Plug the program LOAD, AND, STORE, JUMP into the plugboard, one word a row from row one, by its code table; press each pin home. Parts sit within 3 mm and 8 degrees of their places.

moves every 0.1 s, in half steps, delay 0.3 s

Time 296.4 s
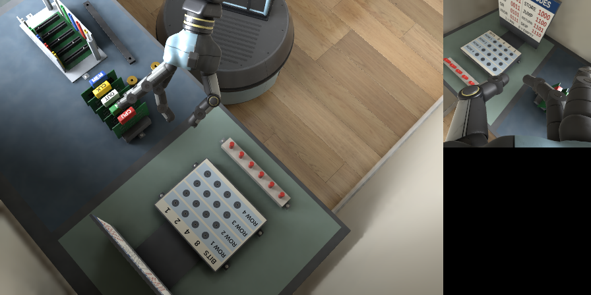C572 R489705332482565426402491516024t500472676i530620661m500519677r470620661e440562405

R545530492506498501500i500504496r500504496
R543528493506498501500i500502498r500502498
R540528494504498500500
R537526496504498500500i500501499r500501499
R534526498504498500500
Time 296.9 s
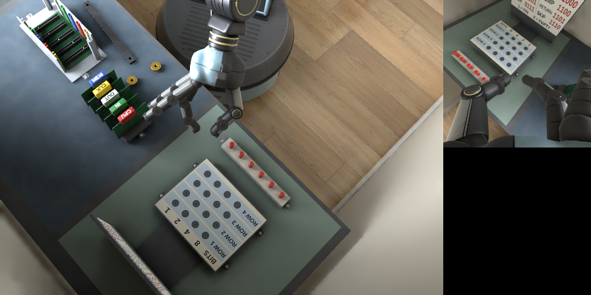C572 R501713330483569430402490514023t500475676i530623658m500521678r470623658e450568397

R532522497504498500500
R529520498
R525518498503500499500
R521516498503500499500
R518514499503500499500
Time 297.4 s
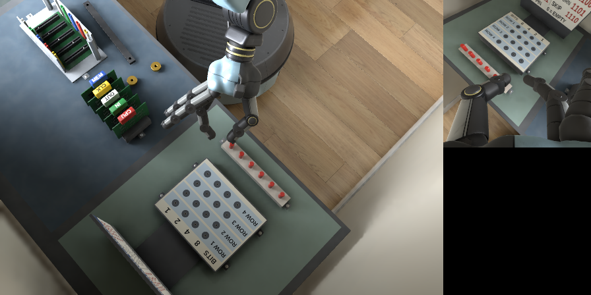C572 R510720329484572433401489512025t500475676i530625657m500523678r470625657e457574392

R518512499503498499500
R513508499
R507504499
hold
hold
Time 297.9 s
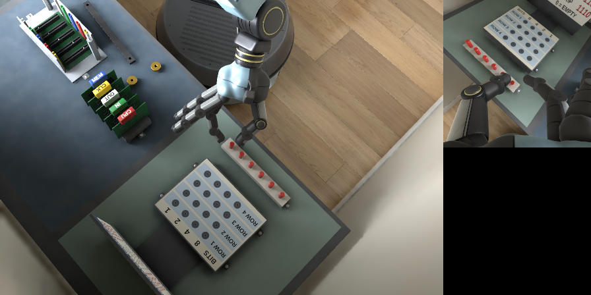C572 R515724328485574434401490511025t500475676i530625657m500523678r470625657e461577389

R499500502
R501508503
R503518503
R503528503
R503532503
R501534503
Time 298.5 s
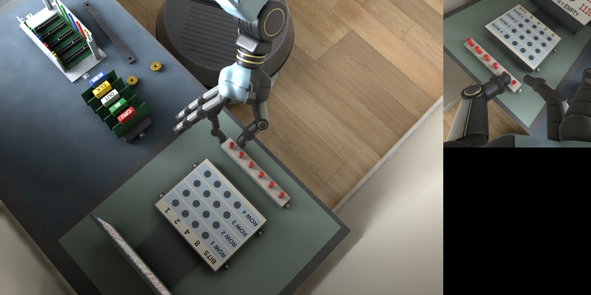C572 R516725328485574434401490511025t500475676i530625657m500523678r470625657e462578389

R499532502t500503500m500498500
R498522499t500506500m500495500
R500512500
R500504500t500506500m500495500
Rt500506500m500495500
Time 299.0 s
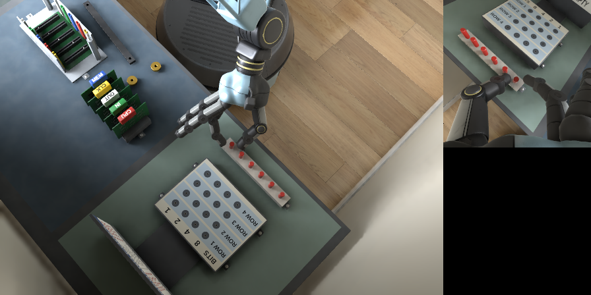C572 R516733329485574434401490511023t500476676i530625657m500522678r470625657e463586388

Rt500506500m500495500
Rt500506500m500495500
Rt500507497i500499501m500490496r500499501
Rt500519490i500494505m500470484r500494505
R500498500t500530482i500493506m500454470r500493506
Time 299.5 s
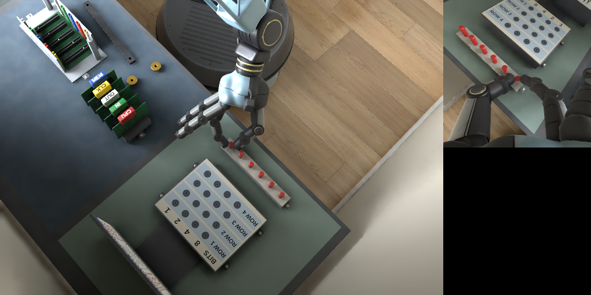C572 R516734329485574434401490511009t500484677i530625657m500516679r470625657e463587388

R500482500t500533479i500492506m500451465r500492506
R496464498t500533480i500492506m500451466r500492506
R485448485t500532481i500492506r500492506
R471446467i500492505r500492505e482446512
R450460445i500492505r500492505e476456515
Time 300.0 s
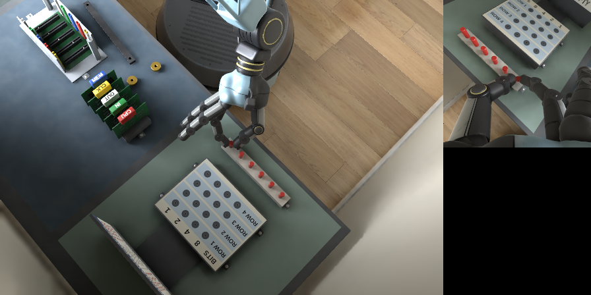C572 R516732329485574434401490511004t500487675i530617663m500514677r470617663e463586388

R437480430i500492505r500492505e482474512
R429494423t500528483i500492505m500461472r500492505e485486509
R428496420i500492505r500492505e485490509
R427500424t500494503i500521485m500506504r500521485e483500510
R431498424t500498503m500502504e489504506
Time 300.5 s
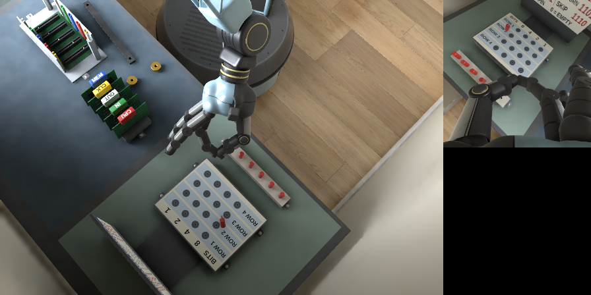C572 R506723317485574434401490511000t500491673i530605671m500506674r470605671e459576390

R436498428i500520485m500501503r500520485
R442502437t500502501m500498501
R460510458t500508497i500501499m500487495r500501499
R480510480t500521489i500495505m500468481r500495504
Rt500521489i500493506m500468481r500493506
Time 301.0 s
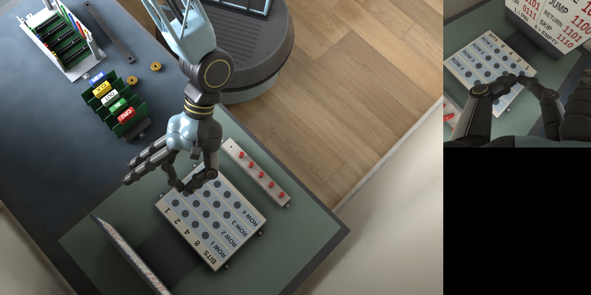C572 R488723297485574434401490511000t500488676i530623658m500509678r470623658e456575392

Rt500514493i500493506m500478488r500492506
R500500500t500508496i500492506m500487494r500492506
Rt500501499i500492506m500496498r500492506
Rt500500499i500492506m500499499r500492505
Rt500500499i500493505r500492505
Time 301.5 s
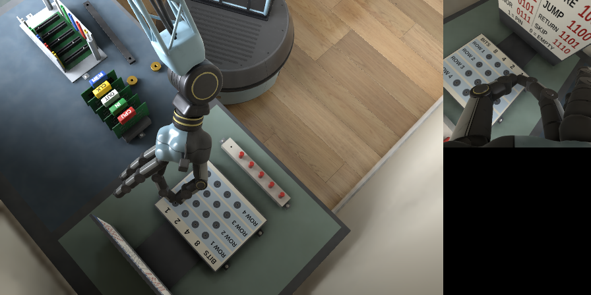C572 R484724293485574434401490511000t500490675i530618663m500507677r470617663e456577392

Ri500498501
Ri500503498r500499501
Ri500504497r500502499
Ri500502498
Ri500502498r500502498
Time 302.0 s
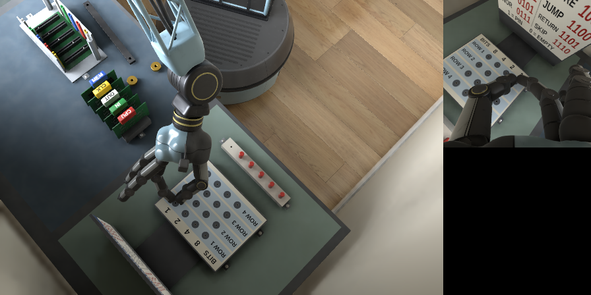C572 R484724293485574434401490511000t500488675i530608670m500508677r470606670e456577392

Ri500500499r500502499
Ri500499501r500502499
Ri500498501
hold
hold
